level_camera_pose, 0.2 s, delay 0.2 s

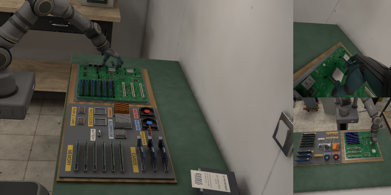R -68 760 1578, 0 100 0, 99 0 12, 27, tips 13 12 91, 13 66 92, 5 37 62. Base. Camera 798, 7 49 87, 99 -13 0
R483690644500600500599500512027t500500500i500500500m500500500 B500500500

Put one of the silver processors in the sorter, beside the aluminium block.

R483691644500600500599500512027
